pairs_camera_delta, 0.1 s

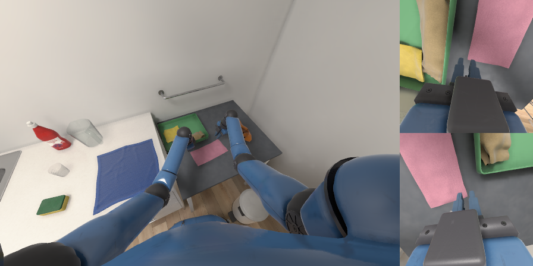R 128 21 964, -26 55 80, -44 -80 41, 16. L -65 102 905, 8 45 89, 45 78 -43, 16. Base. Head -10 52. Camera 1622, 0 -61 -79

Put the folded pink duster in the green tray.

R: position x=-1 y=+3 z=-3 rotation rx=-0.5 ry=+2.5 rz=+3.2 grip=+40 | L: position x=-1 y=-8 z=-10 rotation rx=+2.0 ry=+0.0 rz=-2.5 | base forward=+0 left=+0 turn_left=+0.0
